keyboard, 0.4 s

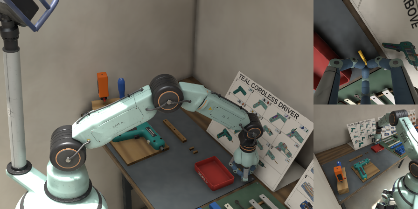R 333 1254 1226, 0 100 1, 82 0 -57, 5, tips 0 -10 132, 10 6 132, -8 4 132. Base. Camera 1263, 0 59 80, 100 0 0

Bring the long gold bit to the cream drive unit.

> r2 x5
